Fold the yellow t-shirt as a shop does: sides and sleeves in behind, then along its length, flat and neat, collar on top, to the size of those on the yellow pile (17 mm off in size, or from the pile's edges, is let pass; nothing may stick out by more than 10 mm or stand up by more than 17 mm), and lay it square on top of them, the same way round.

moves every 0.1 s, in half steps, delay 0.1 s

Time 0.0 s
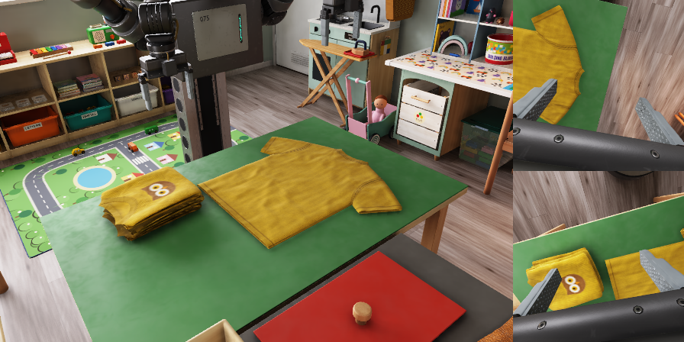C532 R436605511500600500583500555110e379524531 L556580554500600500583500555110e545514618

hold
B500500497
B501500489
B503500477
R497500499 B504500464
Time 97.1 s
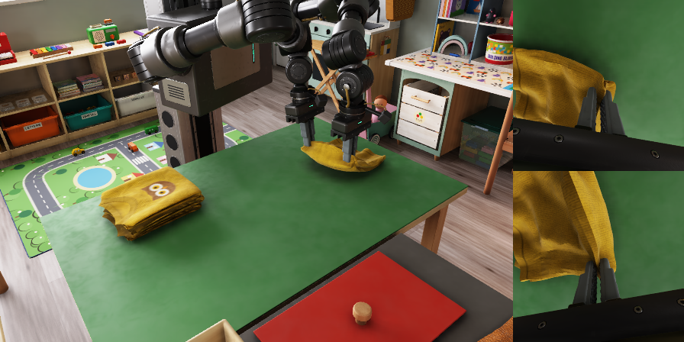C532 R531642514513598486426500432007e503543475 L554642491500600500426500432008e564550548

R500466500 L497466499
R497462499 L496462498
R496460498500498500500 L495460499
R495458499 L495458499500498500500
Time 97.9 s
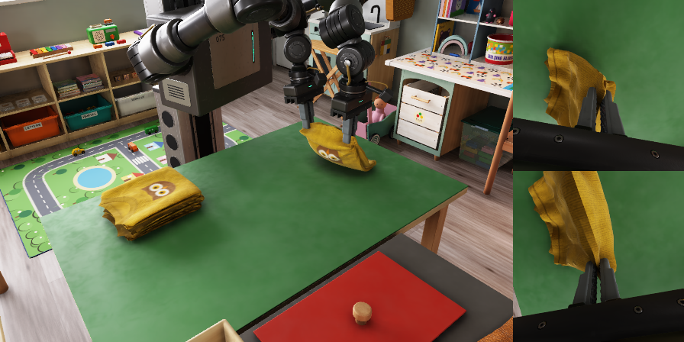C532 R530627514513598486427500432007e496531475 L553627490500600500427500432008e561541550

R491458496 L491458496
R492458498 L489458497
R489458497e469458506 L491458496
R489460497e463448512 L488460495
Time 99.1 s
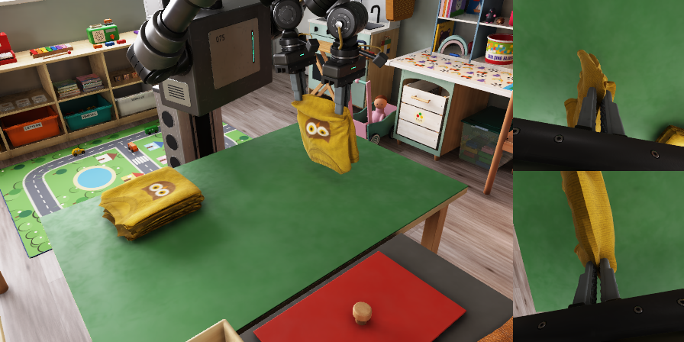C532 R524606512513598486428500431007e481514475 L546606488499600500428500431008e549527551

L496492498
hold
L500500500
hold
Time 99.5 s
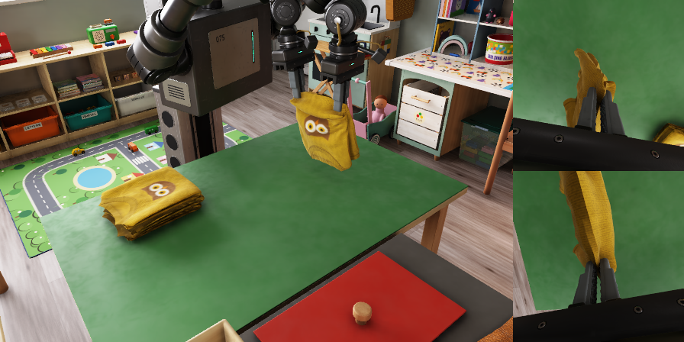C532 R523604511513598486428500431007e480513474 L546604487500600500428500431008e548526551

hold
hold
hold
hold
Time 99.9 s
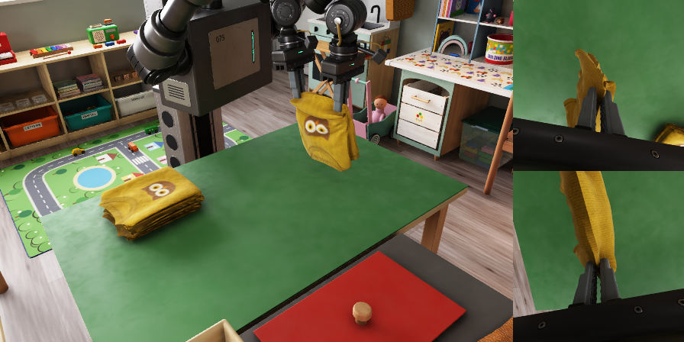C532 R523604511513598486428500431007e480513474 L546604487500600500428500431008e548527551

hold
hold
hold
hold
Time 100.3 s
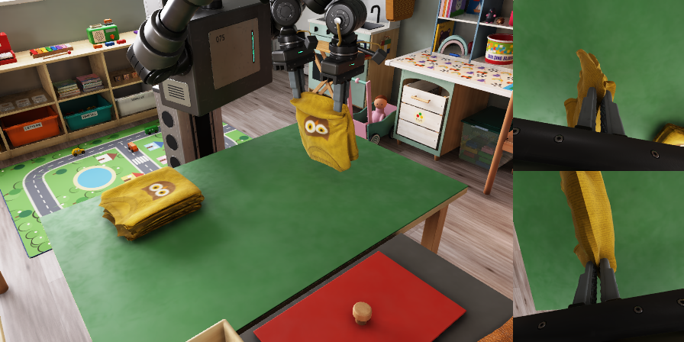C532 R523604511513598486428500431007e480513474 L546604487499600500428500431008e548527551

hold
hold
hold
hold
hold
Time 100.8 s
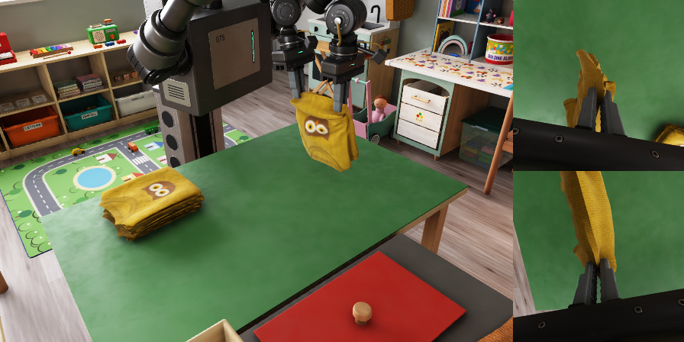C532 R523604511513598486428500431007e480513474 L546604487499600500428500431008e548527551

hold
R501498502 L502500503 B500500499
R502498503500498500500 L504500502 B500500497
L505498504498498501500 B500500494
R502500503 L505498504 B500500492
R505500504500498500500 L506498506500498500500 B500500490
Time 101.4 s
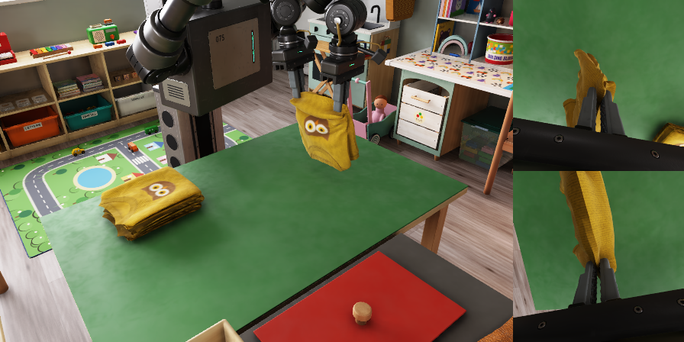C532 R523604511513598486427500431007e479513474 L545604487499600500427499431008e548526551

R507500508 L507500508500498500500 B500500488
R508500509500496500500 L510500510500496500500 B500500485
R511500512500496500500 L515500514500496500500 B500500484
R514500513500494500500 L517500518500494500500 B500500482
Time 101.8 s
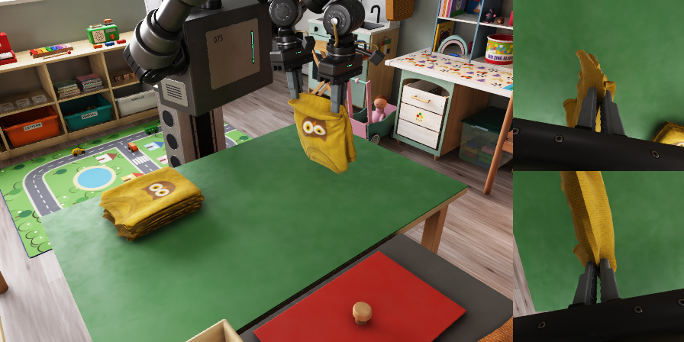C532 R521604510512598486426500433007e477513475 L544604485499600500426499433008e550526549

R515500514500494500500 L521500520500494500500 B500500481
R516498516499492498500 L522500522500492500500 B500500479
R518498520499492498500 L526498525500492500500 B500500478
R518498520500492500500 L527498526500492500500 B500500478
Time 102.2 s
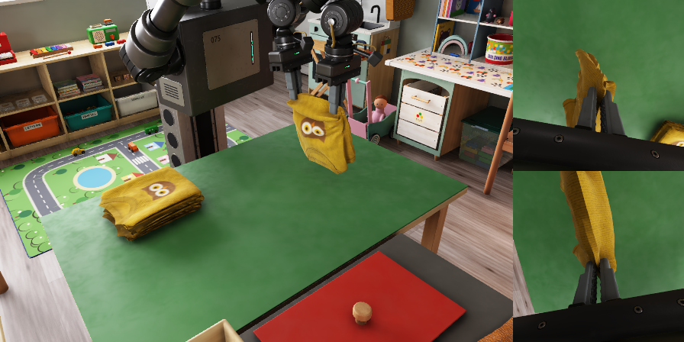C532 R521604509513598485426500433007e473514476 L542604484499600500425499433008e553526547

R522500522500492500500 L529500527502492499500 B500500477
R524500521500492500500 L530500529502492499500 B500500476
R524500521500490500500 L530500529500490500500 B500500475
R522500522502490499500 L531498530500490500500 B500500475
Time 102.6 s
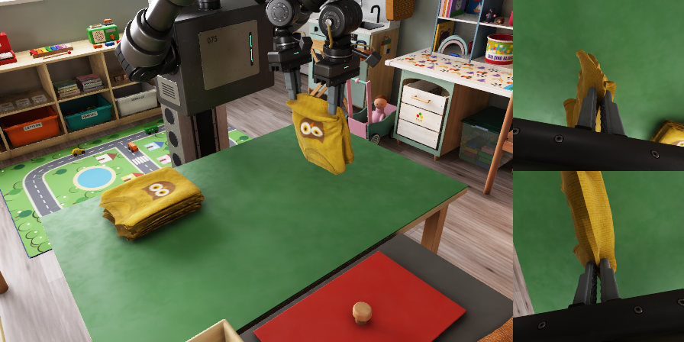C532 R520604508512598485425499434007e470514478 L542604483499600500425500434008e556525544

R523500524502490499500 L534500531500490500500 B500500475
R526500525500490500500 L534500531500490500500 B500500474
R526500525500490500500e519496529 L532500532500490500500 B500500475
R526500525500490500500e518496527 L534500531500490500500 B500500475
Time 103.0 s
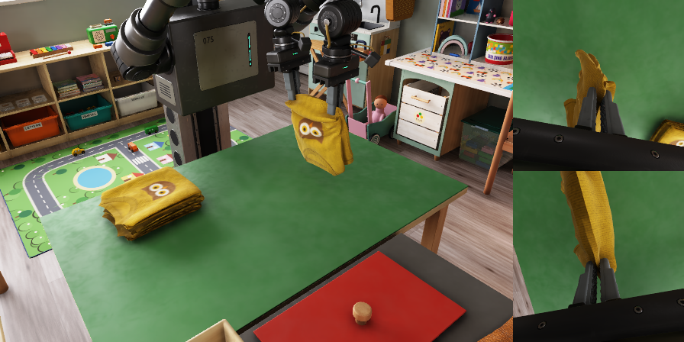C532 R520604508512598486425500434007e466515480 L541604483499600500424499434008e561525542

R526498525500490500500 L535498533500490500500 B500500476
R526498525500490500500 L534498531500490500500 B500500477
R525500523499490498500 L531500530500490500500e529492530 B500500478
R523500524499490498500 L530500529500490500500e528492528 B500500479
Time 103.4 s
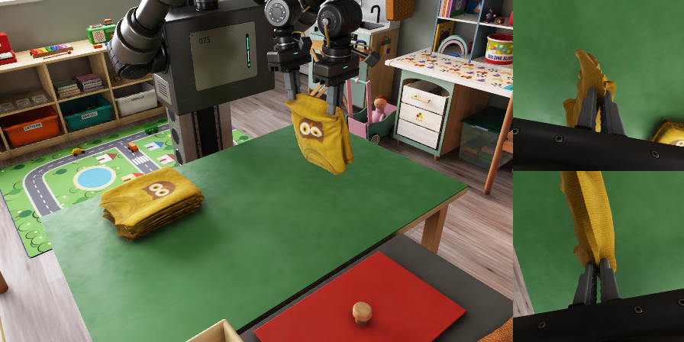C532 R520604508512598485425500434007e463514485 L541604483499600500425499434008e566524540

R522500522500492500500 L530498529502492499500 B500500481
R521498520502492499500 L529498527502492499500 B500500482
R520500519502492499500 L528500525500492500500 B500500484
R519500517500492500500 L525500523500492500500 B500500485
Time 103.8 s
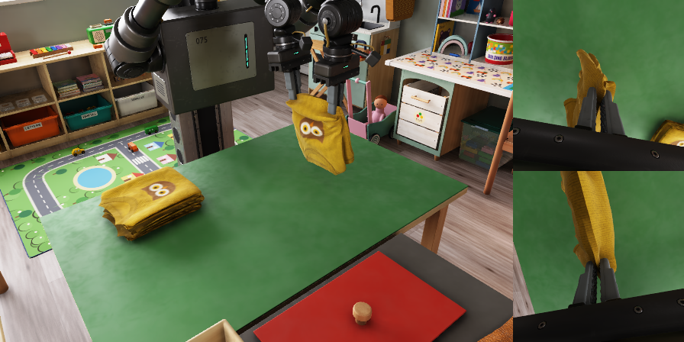C532 R520604509513598486425500434007e461515488 L542604484499600500425500434008e569523539

R516500516500494500500 L522500522500494500500 B500500487
R513500515500494500500 L519500521500494500500 B500500489
R512498514500494500500 L519500517500494500500 B500500492
R511500512 L515500514 B500500494
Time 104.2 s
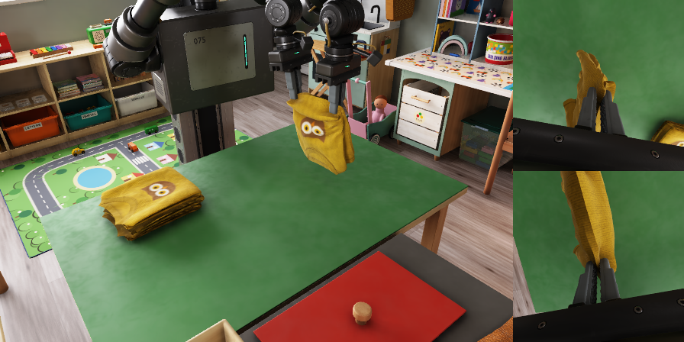C532 R521604509513598486426500433007e460515490 L543604485499600500426499433008e573524538

R509500508500496500500 L513500511500496500500 B500500496
R508500507 L510498510
R506500506 L507498508
R503500505500498500500 L506500506500498500500
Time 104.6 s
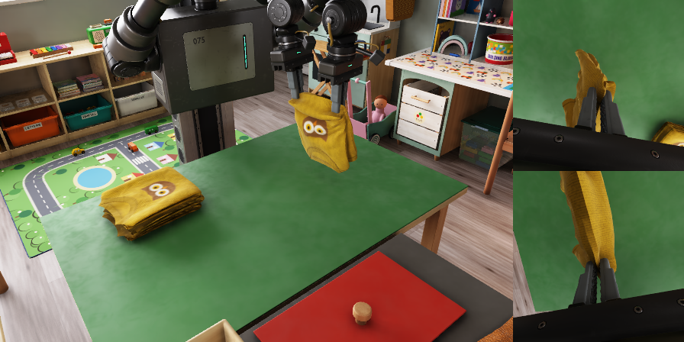C532 R522604510513598486426500432007e461515492 L544604486499600500426499432008e575524539

R502500503 L505500504
hold
hold
hold
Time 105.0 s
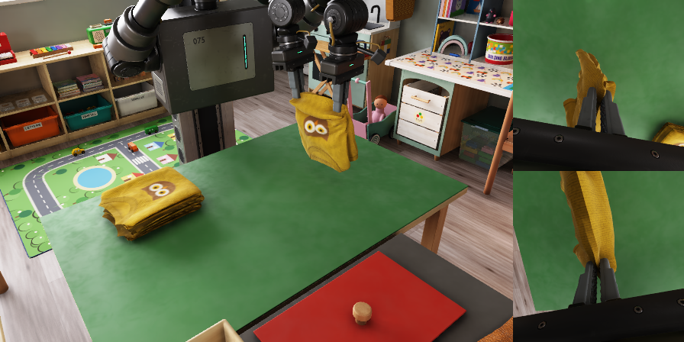C532 R523604511513598486427500432007e462516492 L545604487499600500427499432008e576524540

hold
R492498498 L492498498
R484494493498502501500 L483494494498500501500e486486499
R475492489 L473492490e476478498
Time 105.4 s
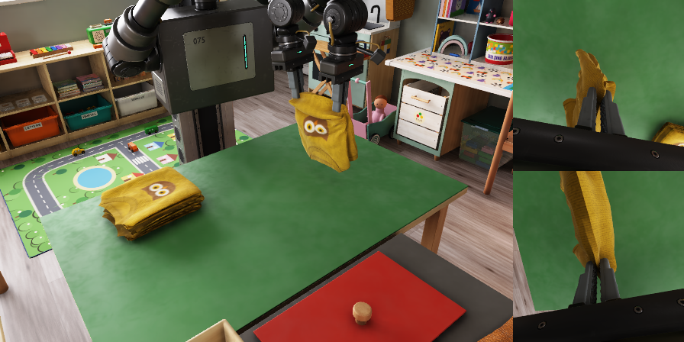C532 R522604511513598486427500432007e461516492 L544604486499600500427499432008e575524540

R468490488498502501500 L467490487498502501500e474480494
R460488486498500501500 L462490485498502501500
R456488484498500504500 L455488482497502502500
R451486479498500504500 L449486479497500502500
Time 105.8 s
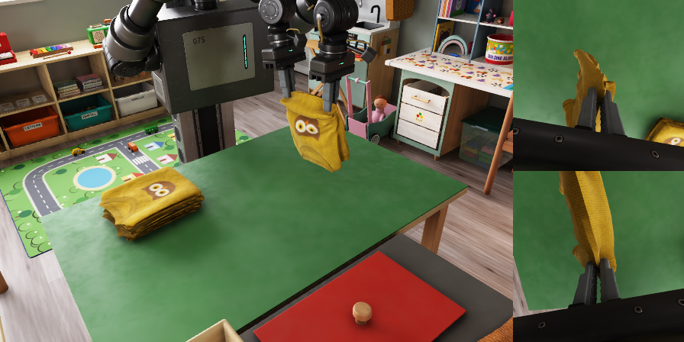C532 R515602508512598484426498432007e457513490 L538602484498600499426498432008e571520539

R443486477498502504500 L440484476496500505500
R436484477498502504500 L438484476
R432486474496502505500 L434486473498502504500
R433486476496500505500 L432486474498502504500
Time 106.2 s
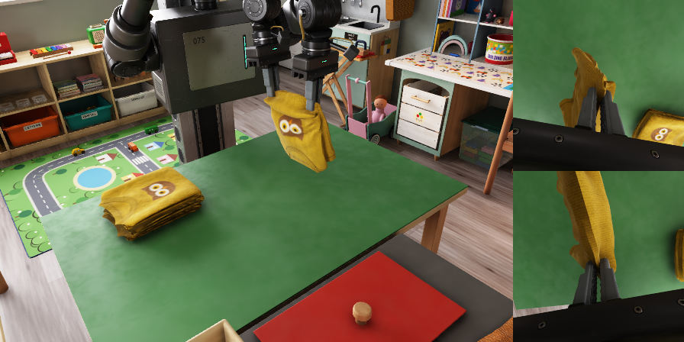C532 R504599504509598482426495433007e449510485 L526599479496600496426495433008e565520534

R435486475496500505500 L432486474496502505500
R435488475e444482486 L432488474496500505500
R434490473498502504500 L432490474496500505500
R432490474496502505500 L431490473496502505500
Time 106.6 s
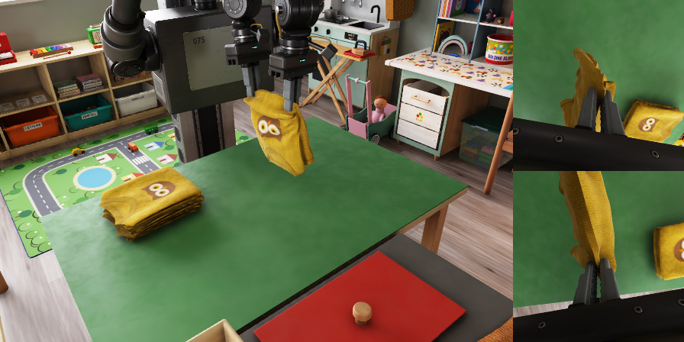C532 R491597498507598480426492433007e438507481 L513597474493600494426491433008e556519529

R433488476496502505500 L432490474
R433490476496502505500 L432490474496502505500
R433492476499502505500 L432492474e447498484
R435492475499500505500 L434492473496500505500
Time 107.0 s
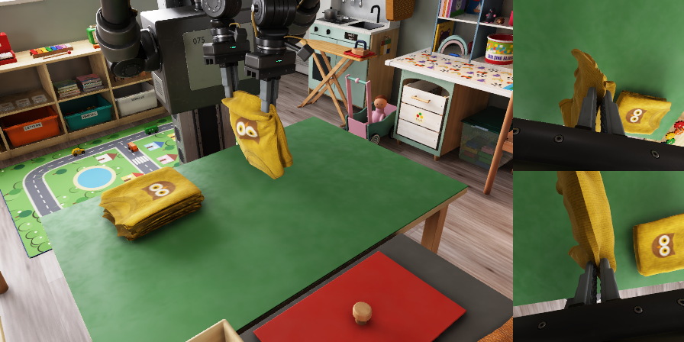C532 R478595493504597477425488435007e427505479 L499595469491599492425488435008e546520525

R438494476498500504500 L438494476497500502500
R444494479496502505500 L441494478496502505500
R451496482 L450496480
R459496484498502504500 L459496484
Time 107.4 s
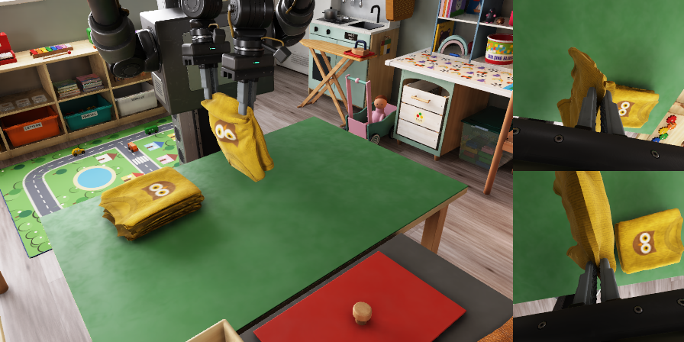C532 R466594489501597476425485435007e415505476 L487594464488599490425485435008e536520521

R464496486e463496500 L464496486497500502500
R471498489 L469496490
R477498492498500501500 L477498492
L489500497
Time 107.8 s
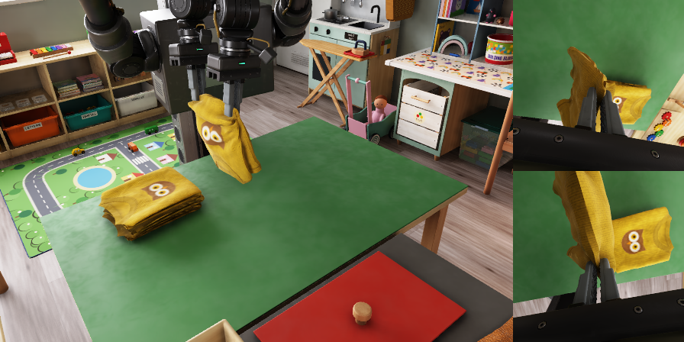C532 R459593486500597475425484436007e408504475 L480593461487599489425483436008e529521520

hold
R500500500
hold
L500498500
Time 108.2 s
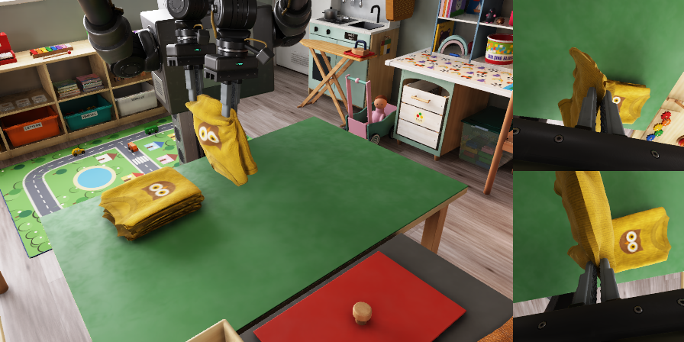C532 R458593486500597475425483436007e407504475 L480593461487599489425483436008e528521519

hold
hold
L500500500
hold
